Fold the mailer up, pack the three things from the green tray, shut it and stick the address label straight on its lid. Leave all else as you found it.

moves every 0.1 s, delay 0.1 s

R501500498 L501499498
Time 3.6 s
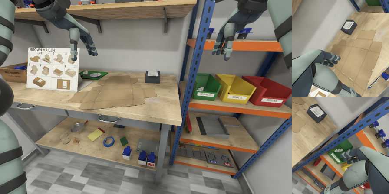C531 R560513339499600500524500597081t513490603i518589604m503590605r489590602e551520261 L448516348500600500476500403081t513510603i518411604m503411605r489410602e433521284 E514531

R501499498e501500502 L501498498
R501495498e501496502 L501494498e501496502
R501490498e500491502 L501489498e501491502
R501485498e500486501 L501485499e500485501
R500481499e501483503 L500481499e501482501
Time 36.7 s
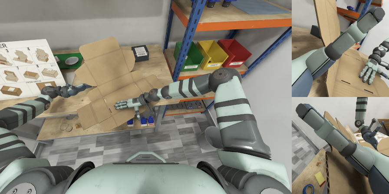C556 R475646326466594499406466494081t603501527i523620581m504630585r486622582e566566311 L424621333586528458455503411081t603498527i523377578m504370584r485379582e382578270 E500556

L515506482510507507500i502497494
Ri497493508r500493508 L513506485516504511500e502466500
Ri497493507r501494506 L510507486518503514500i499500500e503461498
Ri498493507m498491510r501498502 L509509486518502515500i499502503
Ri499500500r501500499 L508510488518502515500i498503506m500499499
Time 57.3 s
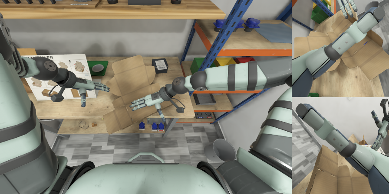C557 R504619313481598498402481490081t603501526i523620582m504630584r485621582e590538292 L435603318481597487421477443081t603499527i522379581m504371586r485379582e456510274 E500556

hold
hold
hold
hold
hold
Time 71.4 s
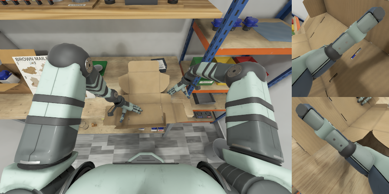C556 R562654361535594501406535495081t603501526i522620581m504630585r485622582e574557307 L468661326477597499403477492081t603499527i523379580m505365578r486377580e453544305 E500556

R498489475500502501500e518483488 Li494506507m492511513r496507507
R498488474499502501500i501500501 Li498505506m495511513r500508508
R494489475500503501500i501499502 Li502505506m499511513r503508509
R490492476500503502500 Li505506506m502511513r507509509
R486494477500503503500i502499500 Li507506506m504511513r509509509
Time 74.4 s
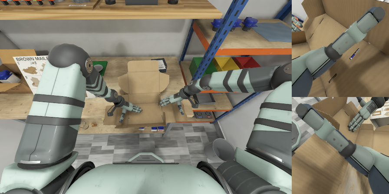C556 R546649335516599498402517512081t603501526i522621582m504629585r487623581e593546295 L468662326477597500403477492081t603499527i516378579m502365578r483378581e453544305 E500556

R525468485500493513500r499498502 Li511504504m508510513r502496494
R520474483500494515500 Li507506506m502510514r497496494
R513483487500496511500 Li502508508m497510514r492497494
R505492493500498506500 Li495508510m493510514r488497494
Li491509510m490511514r496501501
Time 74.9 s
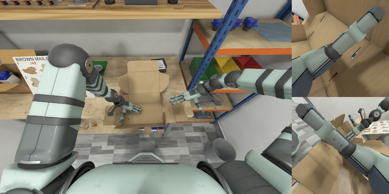C556 R559633329500600500400500499081t603501526i522620582m504629585r485622582e606542280 L467662327476597499403476490081t603499527i528379579m508365577r486373575e452544305 E500556

Li489510510m489511513r502503504
Li490507507m491511513r505505507
Lm494511513r503504505
Li497505505m499511513
R499500502 Li502503503m504511513r502504505
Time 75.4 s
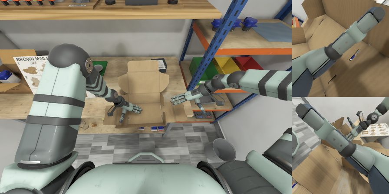C556 R560632329498600500400498498081t603501526i522620582m504629585r485622582e607542280 L468662326477597499403477493081t603499527i518379581m499366578r484376579e452544306 E500556

Li506502502m508511514r503505507
Li508502502m510511513r504505507
Li507504503m510511513r502508508
Li504504504r498505506
Li499504504m504509511r494503503
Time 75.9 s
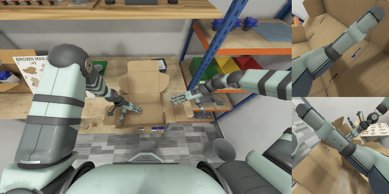C556 R560632329498600500400498499081t603501526i522621582m504629585r485622582e607542279 L468662327477597500403477492081t603499527i526379581m506366579r489378581e452544305 E500556

Rt499498503i500502498 Li495503504m501507509r490502501
Rt492487522i499499500m500498502r500499501 Li491503504m498506508r488497494
Rt476477541i497496504m500494504r502497502 Li490503504m497505507r488497494
Rt456474548i496490508m500486505r503494504 Li490503503m497504506r491497494
Rt437480539i497491507m500486503r504494503 Li493505505r499496494
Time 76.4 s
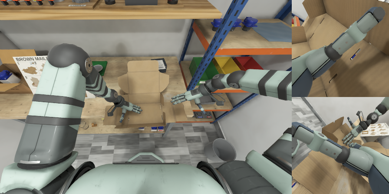C556 R560632329498600500400498499081t594489549i521619583m504626588r485620583e607542279 L468662326477597499403477491081t603499527i521379580m503365578r479377580e452544305 E500556

Rt437490522m500492500r503493503 Li496503503m501508510r508495494
Rt457497508m500496499 Li500503503m504510513r511495494
Li503503504m506510514r509500501
Rt494500499 Li505505506m507511514r502504506
R494499499500501499500t495503503i500496503m500495503r500496503 L497504498i504507508m507511514r499505507
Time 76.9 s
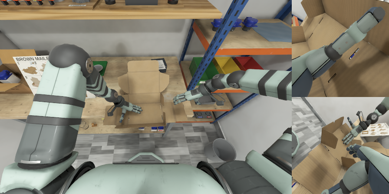C556 R560632329498600500400498499081t518469589i518611589m504611590r490611587e607542279 L467662326476597499403476492081t603499527i522377578m503364575r486372573e453544305 E500556

R484499499500505499500t496507506i500493506m500492506r500493506 L501500497i503505506r498504505
R469498498500510499500t497510508i500490508m500490508r500490508e497502505 L504493497i500505505m502511514r497505505
R453497498500516499500t499510507i500489508m500489508r500489508e492501510 L508483496i497502502m499511513r498505505
R443496497500519498500i500489508m500489508r500489507e484497517 L503474492499501503500i496500499m497512513r500502502
R440495497500520498500t500504503i500489507m500489507r500489507 L490467484500500498500i498498498m495505505r501499499
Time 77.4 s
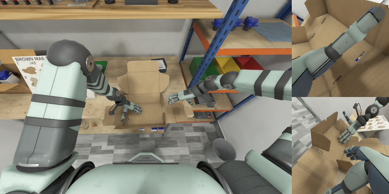C557 R547631328500600500401500514081t513478596i518600598m504601599r490601596e605541280 L470657325473596498404473491081t603499527i524383585m507373588r484380583e456540302 E500556

R440496497500520498500t500504503i500493504m500495503r500495503 L476466474501499493500i500498498m498497497
R441497497500520498500t500505503i500494503m500495502r500495502 L465468466501498490500i500498498m500493493
R450505499500516499500t500506503 L461471462501498488500i500499499
R463517500500510500500t500506502m500499500 L462474460501498487500m500497496
R476528502500506500500t500512503i500495501m500498500 L466485457502497486500m500499498
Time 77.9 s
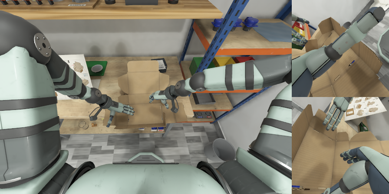C557 R516631327504600498412504547081t513486602i518589604m504590605r490590602e586537294 L458640311486599499402486489081t603499527i522380582m504372588r485379582e442524292 E500556

R484535502t500503501i499500500m500499500 L469501454502495485500
R489537502i500501500 L473517454502494486500
R492534502501500501500e490531516 L479531458502492489500
R495530502e494528512 L485540464501490494500
R498524501e495521508 L491546470500488500500
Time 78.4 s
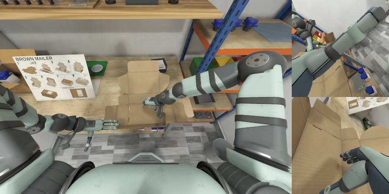C557 R507649329503600497415504552081t513491604i518588605m504588605r490590602e575550305 L442644287512599503403513478081t603499527i522379581m504371586r485379582e407533284 E500556

R501518500 L498544481499490502500
R502514499 L504534496500494502500
R502511499 L505521510500497502500
R502508499 L504507518
R503508499m499502501 L503497523499501502500
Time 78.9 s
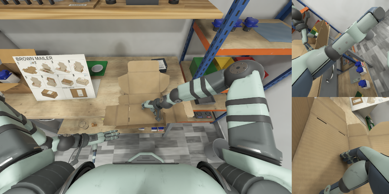C556 R506658330502600499415503552081t513491604i518588605m504587605r490589602e573557308 L441664281511599505407512464081t603499527i522379581m504371586r485379582e393557284 E500556

L501489525499501503500
L501486525499501503500r500499500
Rm499503501 L503485524498502504500
L507486524498504504500r498498498
Rm499504502 L510487524499507505500r497497496
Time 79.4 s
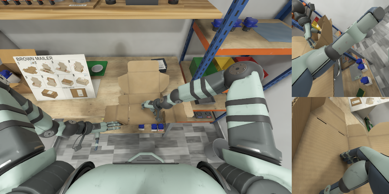C556 R505659331501600500415501552081t513491604i518588605m504587604r490589602e573558309 L441659294505600502406506466081t603499527i522379581m504371586r486379583e403547290 E500556

L512489524499509505500r496496494
Rm499505502 L515491523499511505500
L518494520499513504500m499498498r499496494
L521496518499515504500m498498498r501497497
Rm498506500 L524499514500516504500m497498498r502499498
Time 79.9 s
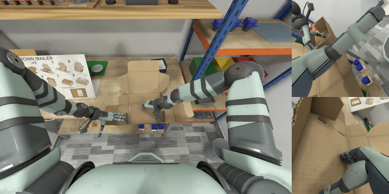C556 R505659331500600500415500552081t513491604i518588605m504587606r490589602e573558309 L448654307496600500401497484081t603499527i522379581m504373587r483377580e419538296 E500556

L525503510500518503500m498497497r502501501
L524506505500518501500m500499499r501503503
Rm498506500 L520508502500516500500i501498498m501501501
Rm498506500 L513507500500511499500i502498497m502501501
Rm498506500 L505504499500506499500
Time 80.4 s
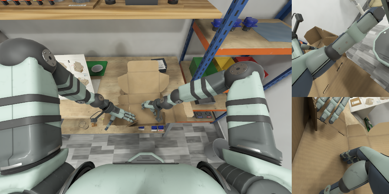C556 R505659330500600500415500552081t513491604i518588605m504588605r490589602e573558309 L461656312493600501402493517081t603499527i522379581m502370585r485378581e434540302 E500556

L500502499i502498497m501500500
Rm498506500 Li502500499
Li501502502
Rm498507500 Li500504504
Li500505506
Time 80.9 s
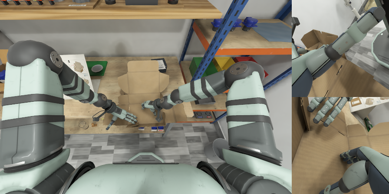C556 R505659330500600500415500552081t513491604i518588605m504588605r490589602e573558309 L462657312494600502403494522081t603499527i523379580m504371585r485379581e435541303 E500556

Li499504505
L498499501500499500500i499504505
L495498501500497500500i499503504
L488495501500493501500i499500501
L479490501500487501500i501496496
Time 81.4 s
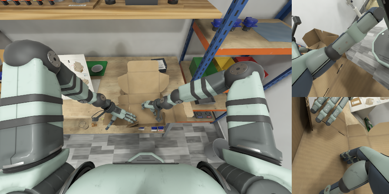C556 R505659330500600500415500552081t513491604i518588605m504588605r490589602e573558309 L461656312494600501402493518081t603499527i521384586m504371585r485379581e434541303 E500556

Rm497507500 L472484500500484500500i502493491
L468480496500484499500i502496495
L465476500500488500500i501496495
L463473511500496501500
L463476525500502503500i500499498
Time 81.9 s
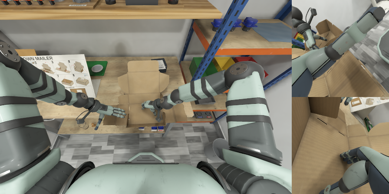C556 R505659330500600500415500552081t513491604i518588605m503588605r490589602e573558309 L444645312493600500401493493081t603499527i523378580m504371585r485379582e423532294 E500556

L465483537499503507500i500501501
Rm498508500 L469491547499502510500i499502502
L474498552499500512500
Rm499508500 L479502547500498512500i500501501
L486503535500499509500
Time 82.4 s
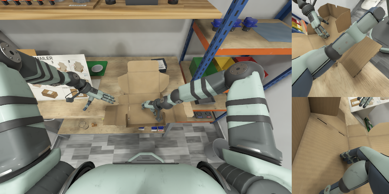C556 R505659330500600500415500552081t513491604i518588605m503588605r490589602e573558309 L426639335477597499403477495081t603499527i522379581m504371585r485379582e423532294 E500556

L491502520500499505500
hold
Rm498509500 L499500501501500501500
hold
hold
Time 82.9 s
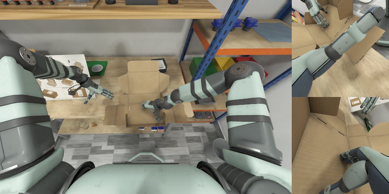C556 R505659330500600500415500552081t513491604i518588605m503588606r490589602e573558309 L423639342470595499405470494081t603499527i523379581m504371585r485379582e425536297 E500556

Rm498509499
L499501501
L499502502
Rm498507499
Rm498505500
Rm498504500
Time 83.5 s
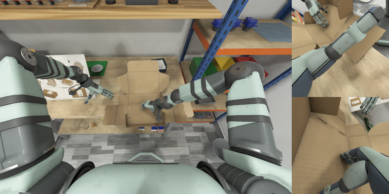C556 R505659330500600500415500552081t513491604i518588605m503592605r490589602e573558309 L423639343470595499405470494081t603499527i523379581m504371585r485379582e425536297 E500556

hold
Rm499503500 L499501502
Rm499502500 L499506509500501500500
L499512519499503500500
Rm499501501 L499520534499505501500
Rm499500501 L500526543500506501500
L506525533500504501500
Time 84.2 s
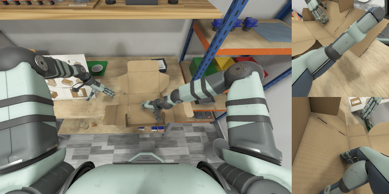C556 R505659330501600500415500552081t513491604i518588605m503592604r490589602e573558309 L422645352470595499405470499081t603499527i523379581m504371585r485379582e424546302 E500556

Rm499500501 L512519517501503501500
Rm499500502 L519512502501502500500
L522508491
L518502485
L511497481500499500500
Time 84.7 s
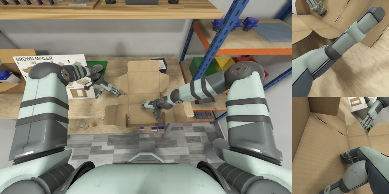C556 R505659330500600500415500552081t513491604i518588605m503590605r490589602e573558308 L430654359469595501405469504081t603499527i523379581m504371585r485379582e428558307 E500556

Rm499499501 L506493478500497499500
Rm499498501 L503490475500497499500
L503489473500497499500
Rm499498502 L506490474500497499500
L511492476500496498500i501500500
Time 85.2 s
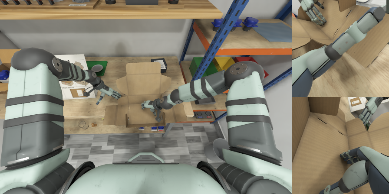C556 R505659330500600500415500552081t513491603i518588605m503590605r490589602e573558308 L434651346470595500405470499081t603499527i522380581m504371585r485379582e431545303 E500556

Rm499498502 L515494477500496497500i501500500
L518497479499496497500i501500500
Rm500497502 L520499482499495496500i502499500
L522502485500494495500e496496497
L524505488501493494500i502498498
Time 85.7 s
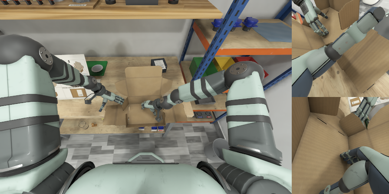C556 R505659330500600500415500552081t513491603i518588605m503590605r490589602e573558308 L441648336474596498404474492081t603499527i522381583m504371585r485379582e433537300 E500556

L525508492501492493500i500499499m501498498
Rm499497501 L525510496501491492500i499500500m502497496
L525513501501490492500i499500500m502497496
Rm499496501 L522514503502489494500m500500499r501499500
L516511503501491496500i499500500m499501502r501500501
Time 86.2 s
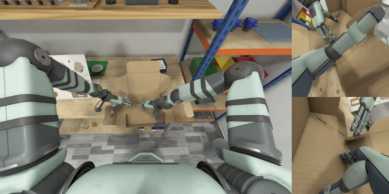C556 R505659330500600500415500552081t513491604i518588605m503590605r490589602e573558309 L456653331489599497404488474081t603499527i523379581m505370584r485380583e430540301 E500556

L510507502501494497500
L505504501501497498500r500499499
Lr499498497
Lm500500499r498497496
Rm500495502 Lr497497495
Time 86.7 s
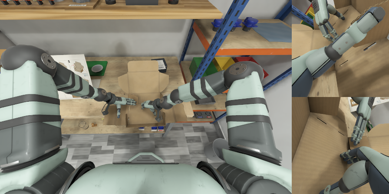C556 R505659330500600500415500552081t513491604i518588605m503589605r490589602e573558308 L461657332494600498407494464081t603499527i522379581m504371586r486379583e430544302 E500556

Lm500498498r496498496
Lm500497496r497500499
Lr498502502
L500499500r501504506
L495496498499502502500r503504506
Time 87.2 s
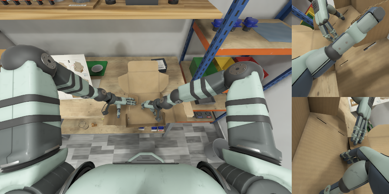C556 R505659330500600500415500552081t513491604i518588605m504589605r490589602e573558308 L461657332494600498407494464081t603499527i522379581m504371586r483377579e429544302 E500556

L488492496499506504500r504504506
Rm499494503 L481487495499509505500r504503504
L476482495498511506500r503501502
L473477497498511506500m500496495r500499498
L472473499499510505500m500497497r497496495
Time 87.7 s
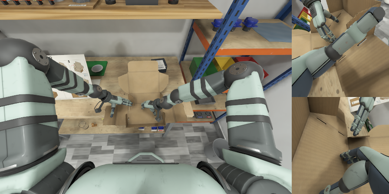C556 R505659330500600500415500552081t513491604i518588605m503589605r490589602e573558308 L453651330486599497404486477081t603499527i522379581m504371586r488381586e430538299 E500556

L472467492500508497500m500499498
L474465484501506488500m500502502
Rm499494501 L479472482502504486500m500502503r499496495
L486481485501503489500
L494491492500501494500m500501501
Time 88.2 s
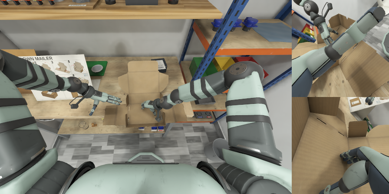C556 R505659330500600500415500552081t513491604i518588605m503589606r490589602e573558308 L440636326494600499401494490081t603499527i522379581m504370584r486379583e418528288 E500556

L500497498500500498500r500499499
Lm500498498
Rm500495502 L502500500m500496495
Rm500495502
Lm500498498
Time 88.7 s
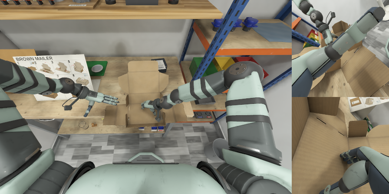C556 R505659330500600500415500552081t513491604i518588605m503589605r490589602e573558308 L438632323502600500400502491081t603499527i522379581m504371586r485377580e415528285 E500556

L501499500
hold
Lm500501501
L501499499m500502502
hold
hold
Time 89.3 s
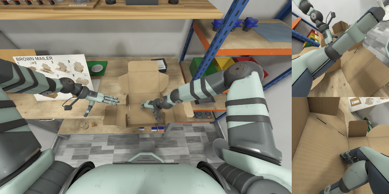C556 R505659330500600500415500552081t513491604i518588605m504589605r490589602e573558308 L438632323502600500400502491081t603499527i522379581m504371586r485377580e415528285 E500556

L501500500t499502503i500501501
Lt492513522i499503503m500502502
Lt476523540i497506505m500508504r501502501
Lt456526547i496508506m500512504r503507505
Lt437520539i497507505m499511502r504508505
Lt434510523m499509500r503508504
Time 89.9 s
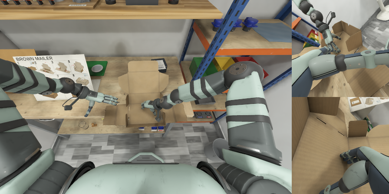C556 R505659330500600500415500552081t513491604i518588605m504589605r490589602e573558308 L438632323502600500400502491081t580521566i519386587m504380591r487380583e415528285 E500556

hold
Lt480500501m500503500r500503501
Lt493500499
L502500500498499499500t496500499
L504499502496496496500
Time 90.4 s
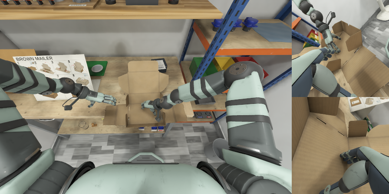C556 R505659330500600500415500552081t513491604i518588605m504589605r490589602e573558308 L438632323502600500400502491081t516532589i518390590m503389591r489389587e415528285 E500556

L507498504493492491500
L511498506489488487500
Rm499494502 L513499507487486485500
L514499507486485484500
L514498508485484483500
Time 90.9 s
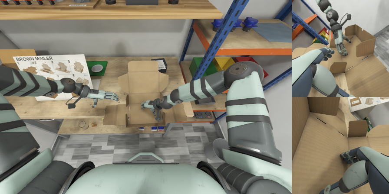C556 R505659330500600500415500552081t513491604i518588605m503589605r490589602e573558308 L443631325522597486405517473081t513531589i518390590m503389591r489389587e406536285 E500556

L514499508486484483500
L514499507486484483500
L515499506486484483500
L515499506486484483500
L515499506486485483500
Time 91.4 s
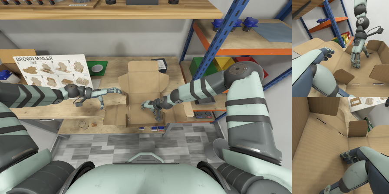C556 R505659330500600500415500552081t513491604i518588605m503588605r490589602e574558308 L452631329557578474428533439081t512531589i518390590m503389591r489389587e394552283 E500556

L515500506486485483500
L515500506485484483500
L515500506485484483500
L516499505486484483500
L516500505486484484500
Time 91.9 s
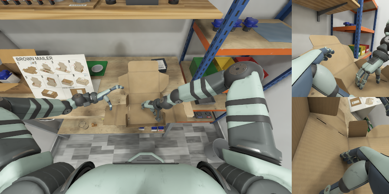C556 R505659330500600500415500552081t513491604i518588605m503589605r490589602e574558308 L460630332584550477458531415081t512531589i518390590m503389591r489389587e389567282 E500556

L516500505486484484500
L516500505486485483500
L516502504487486484500
L516506503489488488500
L515512502493493493500
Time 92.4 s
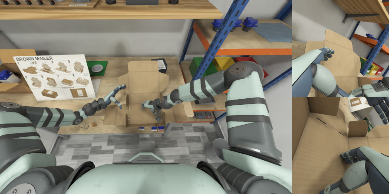C556 R505659330500600500415500552081t513491604i518588605m503589605r490589602e573558308 L470629336599514499497512401081t512531589i518390590m503389591r489389587e390579283 E500556

Rm500495503 L512514501497497497500
L509512500500499499500
Rm500495502 L505508500
L502503500500500500500
L501500500
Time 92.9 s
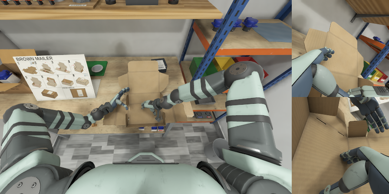C556 R505659331500600500415500552081t513491604i518588605m503589606r490589602e573558308 L475635337600507505505506400081t512531589i518390590m503389591r489389587e394587287 E500556

hold
hold
L501501498499500500500
L501503496
L501504492498499501500
Rm500495501 L501504489497499501500
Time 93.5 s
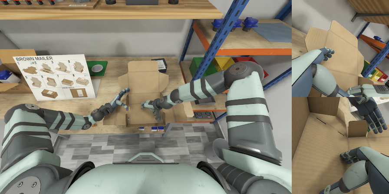C556 R505659331500600500415500552081t513491604i518588605m503588606r490589602e573558308 L475636336600507505505504400081t512531589i518390590m503389591r489389587e394587286 E500556

L501503488499500500500
L501501486501500500500
L501500485
L501500485
L501500485499500500500
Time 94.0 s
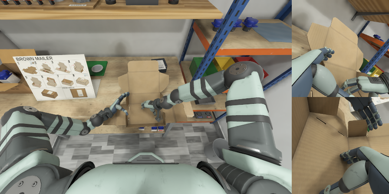C556 R505659331500600500415500552081t513491604i518588605m504589605r490589602e573558308 L476637329600507506506503400081t512531589i518390590m503389591r489389587e392588284 E500556

L501501486498500500500
L502502486497500500500r500501501
Rm499495502 L502503486496500500500
L502504488498500500500
L501505490501500500500
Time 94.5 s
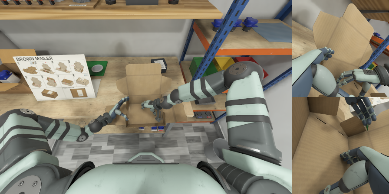C556 R505659331500600500415500552081t513491604i518588605m503589605r490589602e573558309 L476638321600508506506499400081t512531589i518390590m503389591r491389588e390588282 E500556

L501506493506501500500r497500500
L501506497509501500500
L501505499508501500500
L500504499505500500500r497500500
L500502499502500500500r497500500
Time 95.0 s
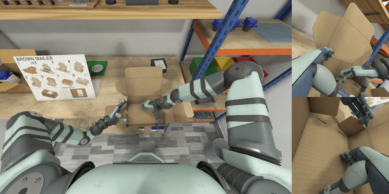C556 R505659331500600500415500552081t513491604i518588605m503589605r490589602e573558309 L476640319600507506505511401081t513531589i518390590m503389591r491389588e392593282 E500556

L501501500r497500500
Lr497500500
Rm500494502
Lt498498502i500503502m500502501r498502502
L501501501500500500500t498495505i500506505m500505504r499505505
L500502502t499492507i500509507m500508507r500508507
L500502502501500500500t499490508i500510508m500510508r499510508
